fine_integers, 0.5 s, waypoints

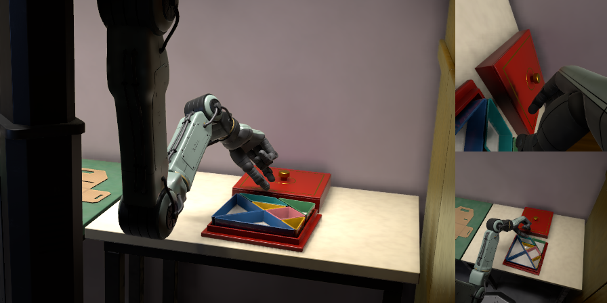R 537 245 84, 46 -43 -78, 73 69 5, 24, tips 19 27 148, 20 86 150, 8 53 88, -14 48 79. Base. Camera -432 -1163 609, 50 83 -26, 86 -51 4
53733,24468,8406,10031,22746,-2899,2368,1929,2657,14816,2002,8564,14995,768,5305,8759,-1352,4839,7939,0,0,0

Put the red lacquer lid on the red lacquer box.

59167,28845,9492,2721,23696,-349,2369,1945,2636,14820,1987,8556,14990,779,5301,8919,-1352,4883,7885,5,0,0
